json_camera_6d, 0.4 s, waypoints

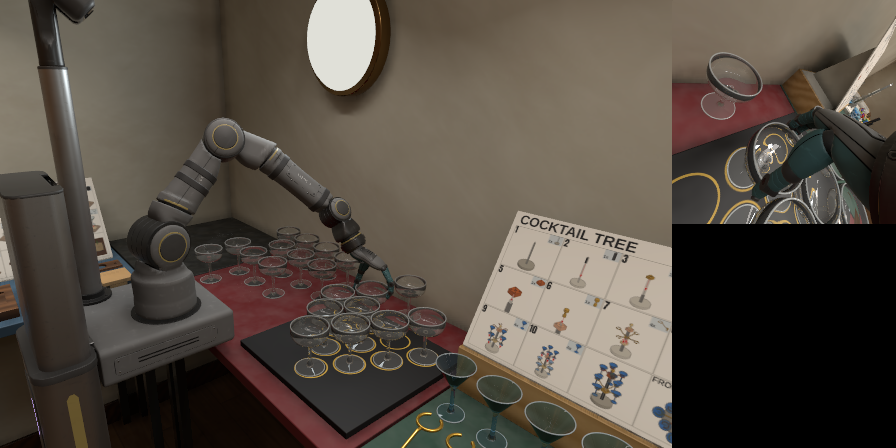R 93 164 1144, -3 95 31, 90 16 -41, 77, tips 12 -8 104, 18 82 105, 3 82 105. Base. Camera 1447, 2 -95 -31
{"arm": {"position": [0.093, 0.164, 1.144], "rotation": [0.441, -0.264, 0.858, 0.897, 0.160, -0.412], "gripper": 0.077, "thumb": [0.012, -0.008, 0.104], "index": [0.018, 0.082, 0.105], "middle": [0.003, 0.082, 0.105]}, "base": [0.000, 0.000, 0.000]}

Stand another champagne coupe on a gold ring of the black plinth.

{"arm": {"position": [0.092, 0.167, 1.145], "rotation": [0.441, -0.261, 0.859, 0.897, 0.160, -0.412], "gripper": 0.081, "thumb": [0.013, -0.011, 0.102], "index": [0.018, 0.085, 0.105], "middle": [0.003, 0.085, 0.105]}, "base": [0.000, 0.000, 0.000]}
